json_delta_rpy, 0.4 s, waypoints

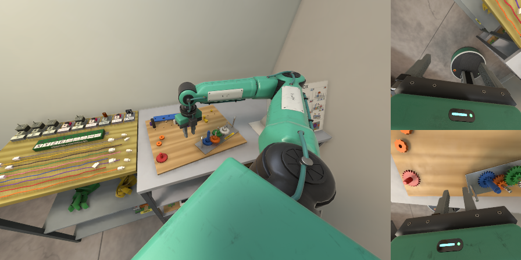R 442 -357 132, -1 0 -100, -21 -98 0, 30. L 535 300 266, 0 0 -100, 0 -100 0, 110. Base. Head -46 44. Camera 112 -59 583, 50 -51 -70, -72 -70 0

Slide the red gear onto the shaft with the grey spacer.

{"right": {"position": {"x": 49.6, "y": 129.6, "z": -17.6}, "rotation": {"roll": 0.3, "pitch": 0.2, "yaw": 4.8}}, "left": {"position": {"x": -0.3, "y": 0.5, "z": 0.1}, "rotation": {"roll": 0.0, "pitch": -0.1, "yaw": 0.0}}}
